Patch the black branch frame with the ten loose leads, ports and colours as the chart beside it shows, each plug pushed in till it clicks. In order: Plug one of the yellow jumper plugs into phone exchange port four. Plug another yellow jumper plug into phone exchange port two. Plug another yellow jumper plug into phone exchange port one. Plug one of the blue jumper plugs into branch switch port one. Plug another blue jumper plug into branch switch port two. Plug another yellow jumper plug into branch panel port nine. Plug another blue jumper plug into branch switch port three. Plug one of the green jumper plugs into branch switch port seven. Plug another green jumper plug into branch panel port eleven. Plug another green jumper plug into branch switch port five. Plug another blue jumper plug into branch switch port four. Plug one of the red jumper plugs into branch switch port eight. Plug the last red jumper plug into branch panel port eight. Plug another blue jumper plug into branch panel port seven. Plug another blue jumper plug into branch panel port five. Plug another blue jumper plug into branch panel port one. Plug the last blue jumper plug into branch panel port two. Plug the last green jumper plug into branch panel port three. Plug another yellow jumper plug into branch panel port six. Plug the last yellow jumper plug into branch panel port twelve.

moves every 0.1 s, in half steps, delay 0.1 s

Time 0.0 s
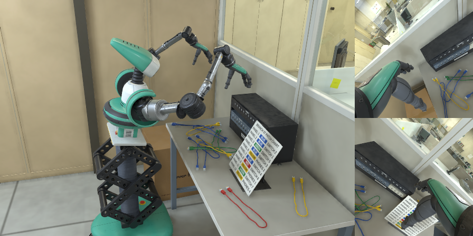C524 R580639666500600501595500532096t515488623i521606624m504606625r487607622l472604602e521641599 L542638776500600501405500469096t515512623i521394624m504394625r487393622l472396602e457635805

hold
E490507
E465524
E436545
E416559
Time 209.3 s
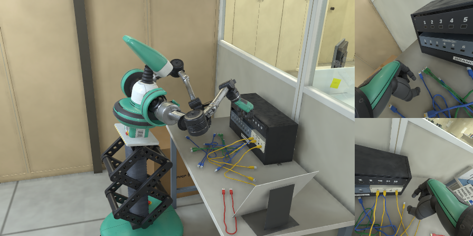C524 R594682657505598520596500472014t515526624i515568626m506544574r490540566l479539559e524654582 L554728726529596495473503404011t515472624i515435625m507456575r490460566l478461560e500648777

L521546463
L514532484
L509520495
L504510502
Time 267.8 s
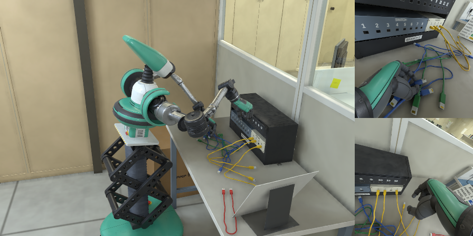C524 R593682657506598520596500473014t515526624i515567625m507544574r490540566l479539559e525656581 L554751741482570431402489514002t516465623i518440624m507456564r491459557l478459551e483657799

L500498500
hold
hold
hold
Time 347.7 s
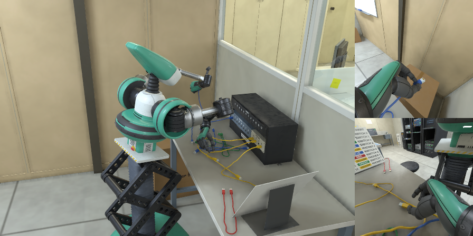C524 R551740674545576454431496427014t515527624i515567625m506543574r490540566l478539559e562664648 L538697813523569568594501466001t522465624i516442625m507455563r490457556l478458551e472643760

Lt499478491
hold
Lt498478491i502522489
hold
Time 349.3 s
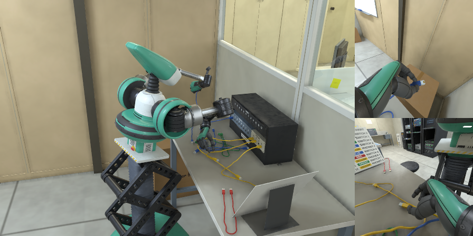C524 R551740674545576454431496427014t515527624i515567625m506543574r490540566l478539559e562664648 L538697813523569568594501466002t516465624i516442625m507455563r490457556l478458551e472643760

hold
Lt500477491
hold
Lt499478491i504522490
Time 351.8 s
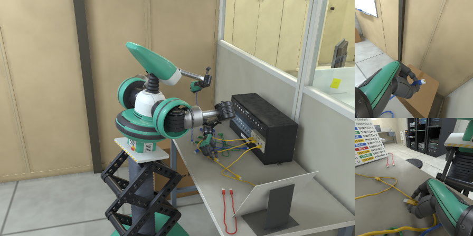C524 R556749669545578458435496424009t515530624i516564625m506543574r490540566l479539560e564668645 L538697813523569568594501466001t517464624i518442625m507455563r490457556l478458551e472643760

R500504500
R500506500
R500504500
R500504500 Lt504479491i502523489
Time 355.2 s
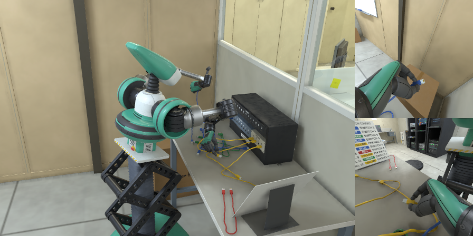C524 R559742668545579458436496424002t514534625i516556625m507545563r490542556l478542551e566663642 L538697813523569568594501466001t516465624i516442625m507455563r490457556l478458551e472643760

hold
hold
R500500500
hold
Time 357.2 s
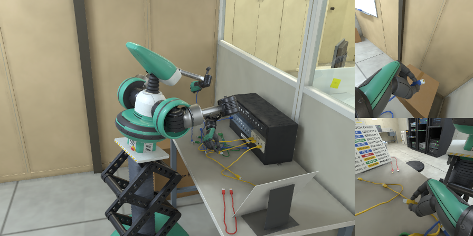C524 R560736666547578459436498423002t513534624i516556625m507545563r490543556l478542551e567659639 L538697813523569568594501466001t516465624i516442625m507455563r490457556l478458551e472643760

R521420449506494492500
R528418439506492492500
R535424429505488493500
R540432421502484497500e497432406
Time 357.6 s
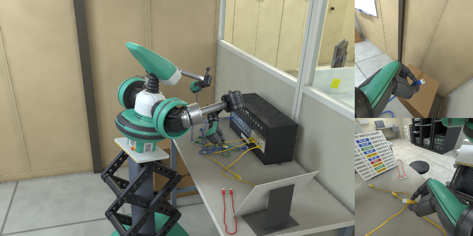C524 R566720655554577466440506420002t513534625i516556625m507545563r490543556l478542551e571646626 L538697813523569568594501466001t516465624i516442625m507455563r490457556l478458551e472643760

R546440415500480500500e487434406
R547446421498478499500e485450402
R541454444497476501500
R536458476497474501500
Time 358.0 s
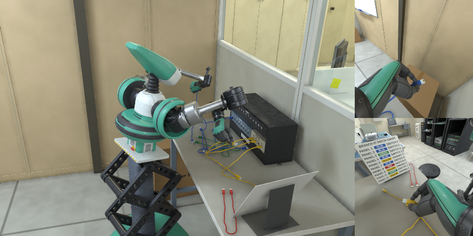C524 R575708639559576475453508412002t513534625i516556625m507545563r490543556l478542551e569634605 L538697813523569568594501466001t516465624i516442625m507455563r490457556l478458551e472643760

R527462521498472499500
R518466559498468499500
R511470590498466499500e485462567
R509472603500464500500e476458583
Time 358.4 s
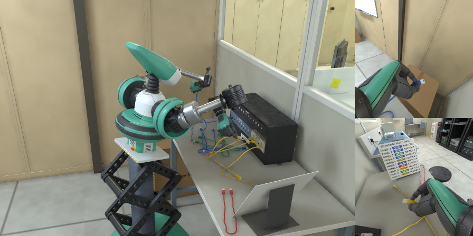C524 R580700645563577488473507404002t513534625i516556625m507545563r490543556l478542551e567631601 L538697813523569568594502466001t516465624i516442625m507455563r490457556l478458551e472643760

R508474608500464500500 Lt500478491
R512480606500466500500
R522490602500468500500
R533500600501472498500
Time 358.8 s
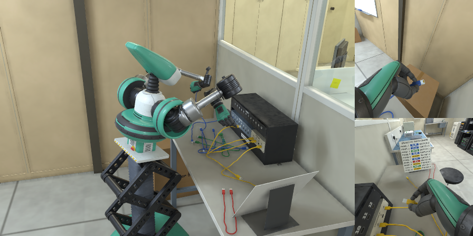C524 R583696668564577503497506400002t513534625i516556625m507545563r490543556l478542551e564625617 L538697813523569568594501466001t514465624i516442625m507455563r490457556l478458551e472643760

R545512597501476498500
R553520588501480498500 Lt504478491
R556528573502484501500
R556532556502488501500
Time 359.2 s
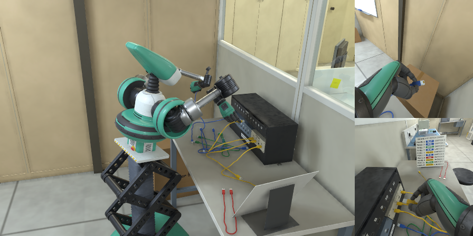C524 R592699688563576513513506401002t513534625i516556625m507545563r490543556l478542551e562629630 L538697813523569568594501466001t513465623i516442625m507455563r490457556l478458551e472643760

R551530535
R542526520501496498500
R530520509
R518514505
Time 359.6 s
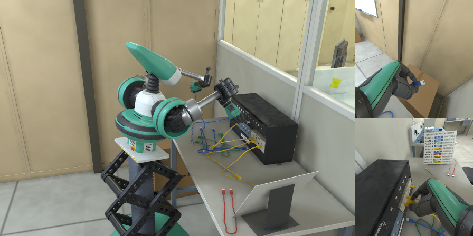C524 R601705695562577515517506402002t513534625i516556625m507545563r490543556l478542551e563635637 L538697813523569568594501466001t513465624i516442625m507455563r490457556l478458551e472643760

R509506501 Lt505478492
hold
hold
hold
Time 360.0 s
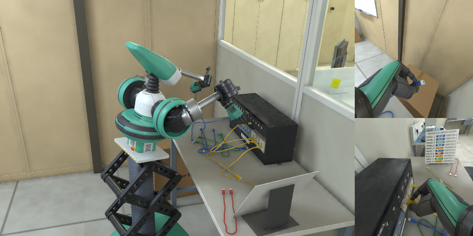C524 R603706695562577516517507402002t513534625i516556625m507545563r490543556l478542551e563636637 L538697813523569568594501466002t514465624i516442625m507455563r490457556l478458551e472643760

hold
hold
hold
R498498499
Lt505477491i504521491
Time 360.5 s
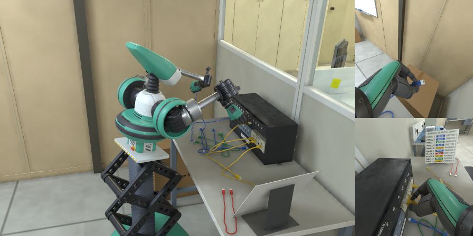C524 R603706695562576516517507402002t513534625i516556625m507545563r490543556l478542551e563636637 L538697813523569568594501466002t514465624i516442625m507455563r490457556l478458551e472643760

hold
hold
hold
hold
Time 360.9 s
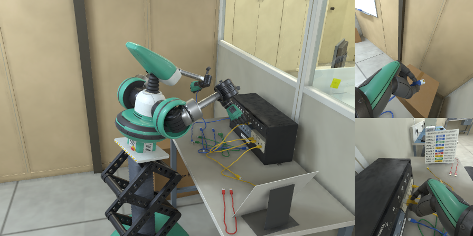C524 R603706695562576516517507402002t513534625i516556625m507545563r490543556l478542551e563636637 L538697813523569568594501466002t516465624i516442625m507455563r490457556l478458551e472643760

hold
hold
hold
hold
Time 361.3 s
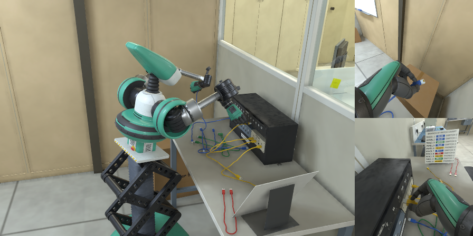C524 R603706695562576516517507402002t513534625i516556625m507545563r490543556l478542551e563636637 L538697813523569568594501466002t516465624i516442625m507455563r490457556l478458551e472643760

hold
R504500498
R507498497501498503500
R508498498
R510498500
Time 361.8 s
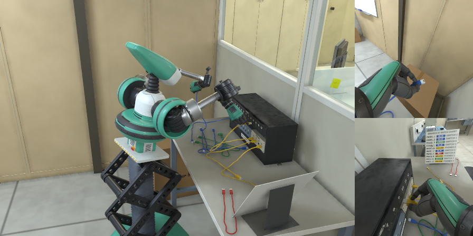C524 R604706695562577516518507402002t513534625i516556625m507545563r490543556l478542551e563636636 L538697813523569568594501466002t516465624i516442625m507455563r490457556l478458551e472643760

R510500502
R510500502
R508500503
R509498501
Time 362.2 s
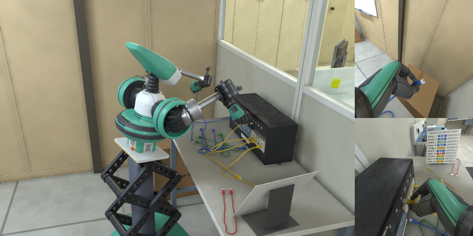C524 R606706695561577517518507402002t513534625i516556625m507545563r490543556l478542551e563636636 L538697813523569568594501466002t516465624i516442625m507455563r490457556l478458551e472643760

R509498501
R509498501
R506500502
hold
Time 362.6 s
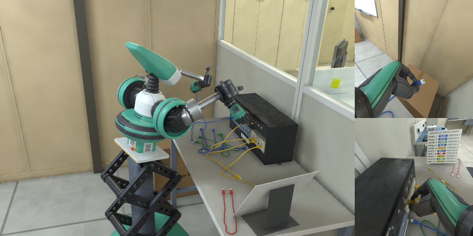C524 R607706696561577517518507402002t513534624i516556625m507545563r490543556l478542551e564637637 L538697813523569568594501466002t516465624i516442625m507455563r490457556l478458551e472643760

hold
hold
R506500502
R511500505503504499500t508532486i506472486
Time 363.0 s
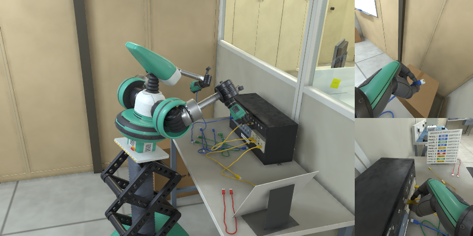C524 R607706696561577517518507402002t513534624i516556625m507545563r490543556l478542551e564637637 L538697813523569568594501466002t516465624i516442625m507455563r490457556l478458551e472643760

R517502507507508500500t508533485i506471485
R520502509509510501500
R525502510509508501500i506470484
R526502511509508501500e505516503
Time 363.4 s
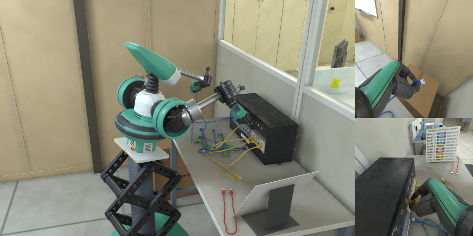C524 R609706697561577517513510401001t511535624i516557625m507545563r490543556l478542551e564638638 L538697813523569568594501466002t516465624i516442625m507455563r490457556l478458551e472643760

R525504513507508500500e505524506
R524504512506506499500t508531486i506468483e506522502 Lt502477491
R523504509504504501500e506518499
R523504509
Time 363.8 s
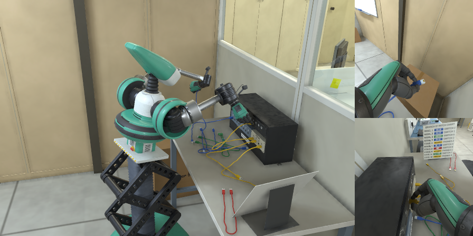C524 R611706698561577516508515401000t508538623i516559626m507545563r490543556l478542551e565642638 L537697813524569568594501466002t516465624i516442625m507455563r490457556l478458551e472643760

hold
hold
hold
R509506504t511524490i505469485
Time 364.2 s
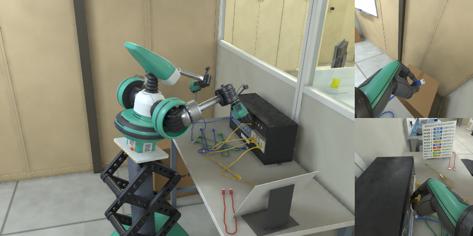C524 R611706698561578516506515401000t506540622i516560626m507545563r490543556l478542551e565643638 L537697813524569568594501466001t515465624i516442625m507455563r490457556l478458551e472643760

R502506501t505511496i502485495
R502506501t499500500i500501500
Rt500499500
Rt500499500i500501500
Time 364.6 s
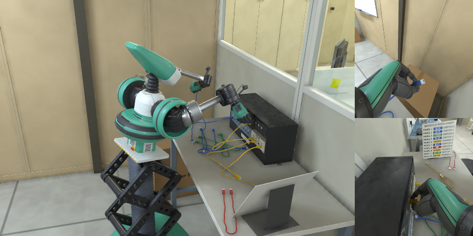C524 R611706698561577516507516401000t506539622i516561626m507545563r490543556l478542551e565642637 L538697813523569568594501466001t515465624i516442625m507455563r490457556l478458551e472643760

Rt501498500i500501500
Rt500496500i499503500
Rt504493501i499504499m500499505r500498504l501498503
Rt506497502i499500499m500499504l500499503
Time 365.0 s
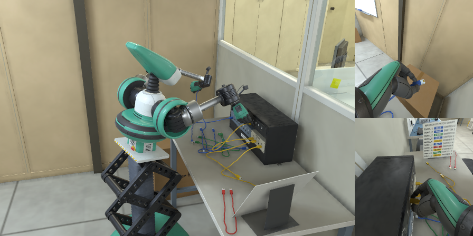C524 R611706698561577517507516402003t506536622i516564626m507545563r490543556l478542551e565642638 L538697813523569568594501466001t515465624i516442625m507455563r490457556l478458551e472643760

Rt507494501i500501499m500498505r500497504l501498505
Rt505496501m500500505r500499505l500499503
Rt506495501i500501500l500500503
Rt506496501m499501504r500500504l500500502
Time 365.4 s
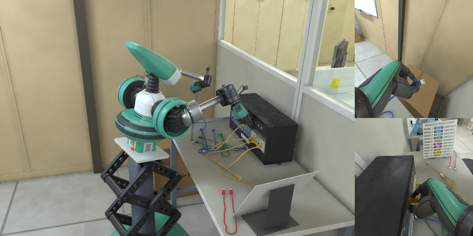C524 R611706698561577517507516402008t511531623i516566625m507543569r490540561l478540556e565642637 L538697813523569568594501466001t515465624i516442625m507455563r490457556l478458551e472643760

Rt507496501
Rt507495501m500500502r500500502l501500501
Rt508495502m500500502l501500501
R500494500t508495502r500500501 L499494497500502500500
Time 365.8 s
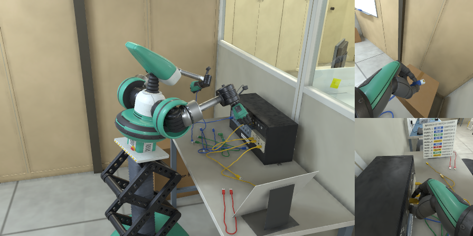C524 R611707698561577517507516402011t512530623i515567626m506544573r490540565l478540558e565642637 L538697813523569568594501466001t515465624i516442625m507455563r490457556l478458551e472643760

R496488499t509495502l500499501 L501486491501504498500
R489478495501498498500t509495501 L501472484502508497500
R481468489500496500500 L501456474505512496500
R477460477498488503500 L501436464505518496500
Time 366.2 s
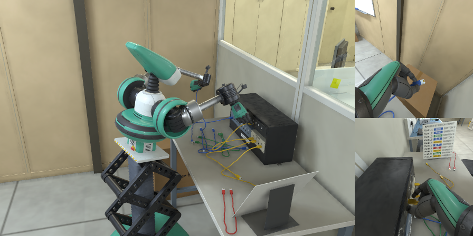C524 R609704697561577518509516402015t518525625i515567626m506544574r490540566l478539559e565641636 L538693811527568568593500463001t515465624i516442625m507455563r490457556l478458551e470641761

R480460462496478509500t498501500 L500420454506524495500
R489464449494464513500t495502500i500501500 L502404445508528491500
R500470437491452513500t495502499 L502392438511530491500
R507476430488444514500t496501499 L504388435511532491500
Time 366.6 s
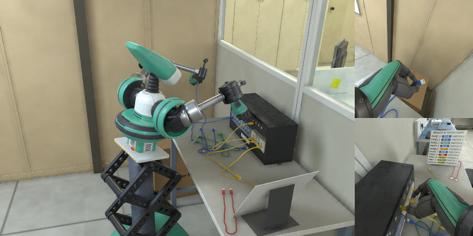C524 R606696689552581526527514405015t518526625i516567626m506544574r490540566l478539559e567634624 L539676801542563566585498447001t515465624i516442625m507455563r490457556l478458551e461633761

R510478426485442514500 L506390431511534491500
R510478426483442515500t499500500 L510394429510532490500
R508476425482442512500 L515400425511530488500e468464483
R505476423482440509500 L521406424509528487500
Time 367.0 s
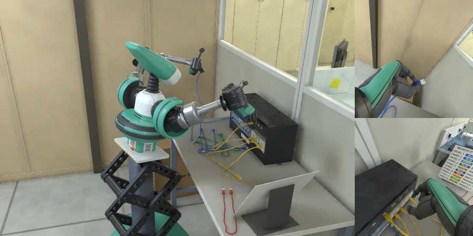C524 R607691674531589534563508422014t515526624i516567626m506544574r490540566l478539559e567631598 L542653786561554558570498428001t515465624i516442625m507455563r490457556l478458551e450625760

R503476422480440508500e476546376 L527412419510528485500
R503476422481440506500e470560385 L532416415509526484500
R504476420481442504500e465570396 L536422413510526482500
R504476425480444501500e462570411 L539426412510524482500
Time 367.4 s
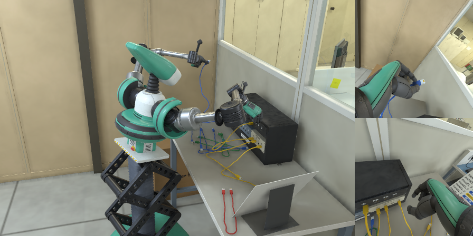C524 R607686658512594532589504455014t515526624i516567626m506544574r490540566l478539559e562640573 L548635769576543548555496416001t515465624i516442625m507455563r490457556l478458551e448618756

R502478431481450499500 L537428411510524482500t504477491
R502484445486460500500 L536428416509524484500
R502488462490472500500 L534426423507522483500
R501494481493484500500 L528426434507520486500
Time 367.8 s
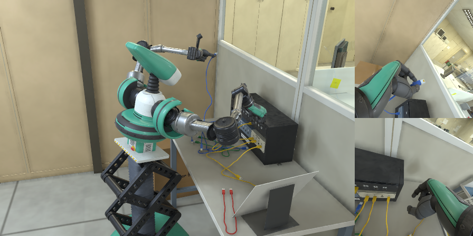C524 R608683644504597523599500486014t515526624i516567626m506544574r490540566l478539559e555652557 L556619751588530536539497408001t516465624i516442625m507455563r490457556l478458551e451613750

R500496493 L525428447506516487500e516490484
L518428464505512489500e517496490
L512426479504510491500
L506428492503506492500
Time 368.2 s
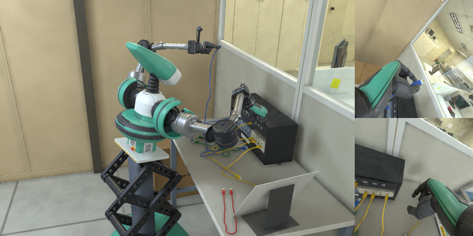C524 R608682642503598521600499490014t515526624i516567626m506544574r490540566l478539559e553655555 L561604740594521528529497404001t516465624i516442625m507455563r490457556l478458550e455610746

L500434500
L497444505502502497500
L495454507e506504502
L498464506499500497500e511508505
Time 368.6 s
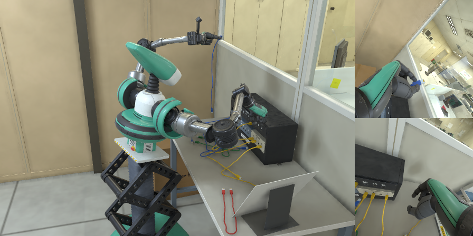C524 R608682642503598521600499490014t515526624i516567626m506544574r490540566l478539559e553654555 L562591740595518526527498404001t516465624i516442625m507455563r490457556l478458551e455608744

L500476507
L501486503
L498494499501500498500
hold
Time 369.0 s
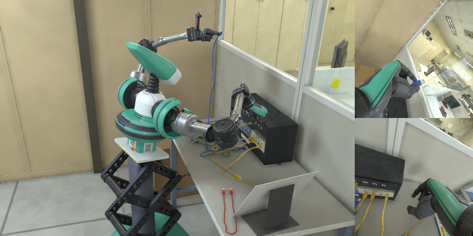C524 R608682643503598521599499490014t515526624i516567626m506544574r490540566l478539559e553654555 L562586741595518526527497404001t516465624i516442625m507455563r490457556l478458551e457609744

hold
hold
hold
hold
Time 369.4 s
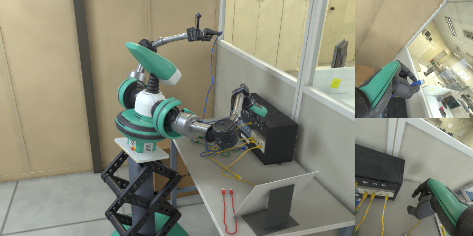C524 R608682643503598521599499490014t515526624i516567626m506544574r490540566l478539559e553654555 L562586741595517526527497404001t516465624i516442625m507455563r490457556l478458550e456609744

hold
hold
hold
hold
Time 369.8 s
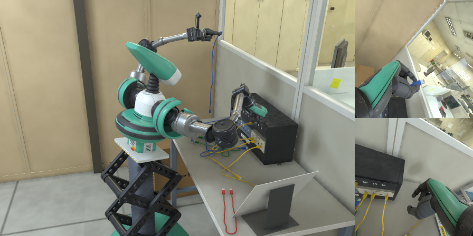C524 R608682643503598521599499490014t515526624i516567626m506544574r490540566l478539559e553654555 L562586741595517526527497404001t516465624i516442625m507455563r490457556l478458551e456609744

hold
hold
hold
hold
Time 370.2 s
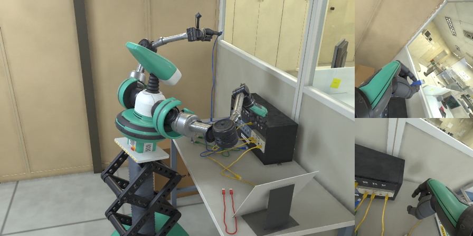C524 R608682643503598521599499490014t515526624i516567626m506544574r490540566l478539559e553654555 L562586741595517526527497404001t516465624i516442625m507455563r490457556l478458551e456609745

hold
hold
hold
hold
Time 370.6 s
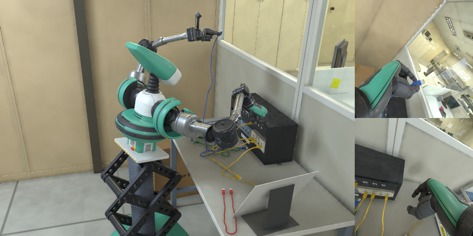C524 R608682643503598521599499490014t515526624i516567626m506544574r490540566l478539559e553654555 L562586741595517526527497404001t516465624i516442625m507455563r490457556l478458551e456609745

hold
hold
hold
hold
